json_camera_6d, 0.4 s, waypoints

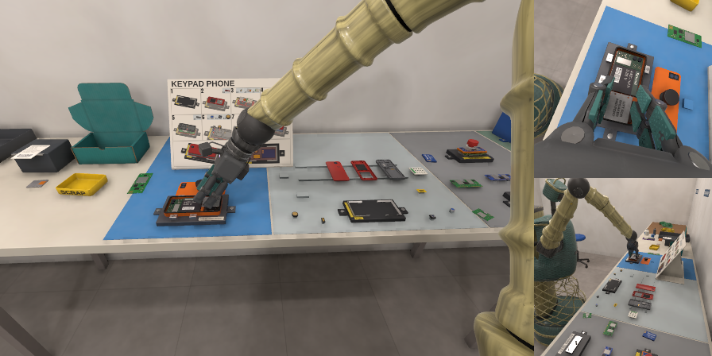R -159 41 673, -59 69 43, -4 -56 83, 39. Base. Camera 469, 0 -83 -56
{"arm": {"position": [-0.159, 0.041, 0.673], "rotation": [-0.810, -0.467, -0.355, -0.042, -0.557, 0.829], "gripper": 0.039}, "base": [0.000, 0.000, 0.000]}

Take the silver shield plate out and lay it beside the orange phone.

{"arm": {"position": [-0.113, 0.033, 0.648], "rotation": [-0.810, -0.466, -0.356, -0.042, -0.559, 0.828], "gripper": 0.031}, "base": [0.000, 0.000, 0.000]}
